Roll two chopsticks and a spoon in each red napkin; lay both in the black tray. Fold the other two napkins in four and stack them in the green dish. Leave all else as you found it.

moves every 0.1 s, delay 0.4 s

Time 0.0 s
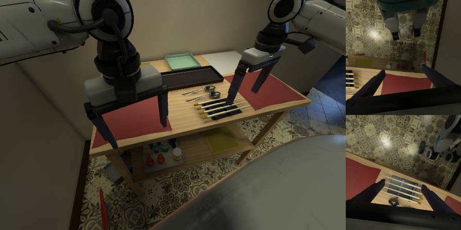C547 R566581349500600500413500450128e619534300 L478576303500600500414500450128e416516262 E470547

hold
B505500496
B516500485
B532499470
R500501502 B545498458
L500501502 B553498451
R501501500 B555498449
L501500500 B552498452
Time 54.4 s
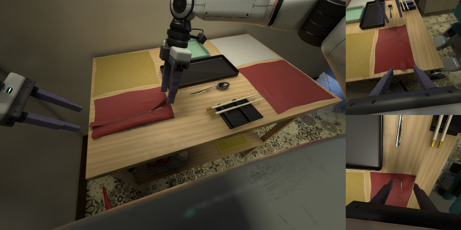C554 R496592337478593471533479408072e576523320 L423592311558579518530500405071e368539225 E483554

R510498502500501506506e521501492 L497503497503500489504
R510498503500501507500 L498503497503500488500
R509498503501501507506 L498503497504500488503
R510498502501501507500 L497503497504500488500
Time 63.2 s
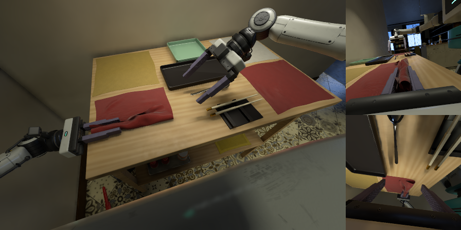C554 R517588342433571479530500405126e613535301 L453603313595500530530500405032e377569226 E483554

L500500500500500500496
hold
L500500500500500500496
hold
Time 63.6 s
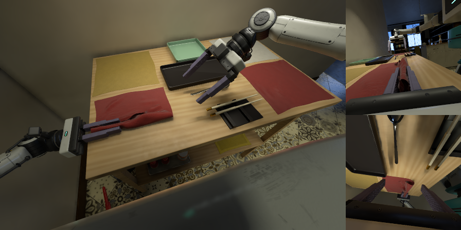C554 R517588342433571479530500405126e613535301 L453603313595500530530501405025e377569227 E483554

L500500500500500500496
hold
hold
hold
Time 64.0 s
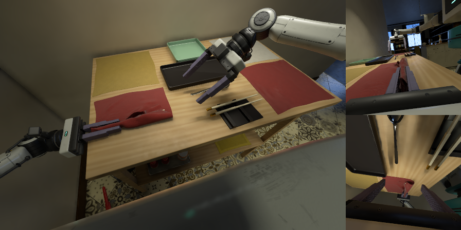C554 R517588342433571479530500405126e613535301 L453603313595500530530501405019e377569227 E483554

L500500500499500500496
hold
L500501500500500500500
hold
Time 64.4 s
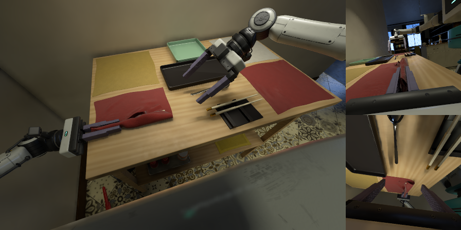C554 R517588342433571479530500405126e613535301 L453603313595500530530501405017e377569227 E483554

L500500500
hold
L500500500498500499500
L500498501491500497500
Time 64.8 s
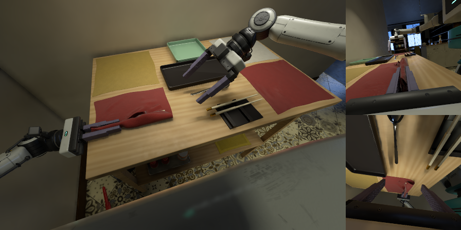C554 R517588342433571479530500405126e613535301 L453603313595500530530500405017e377569227 E483554

L499496502485500496500
L499495503483500495500
L499495503484500495500
L500496502484500495496
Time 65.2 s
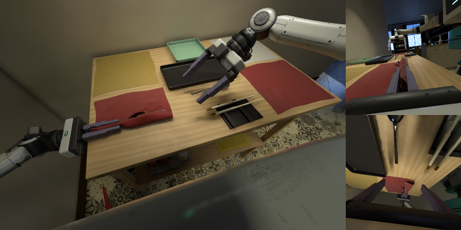C554 R517588342433571479530500405126e613535301 L453603313595500530530494405017e377569227 E483554

L499496502484500495500
L499496502484500494500
L499496503484500494500e498494504
L500496503484500495500e498493505
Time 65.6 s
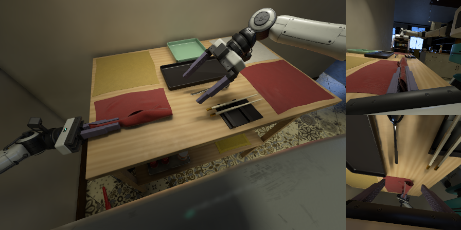C554 R517588342433571479530500405126e613535301 L452601314595501530529469409016e376566228 E483554

L499497503483500495500
L499498502483500495506
L499498502484500495500
L499498503484499495500
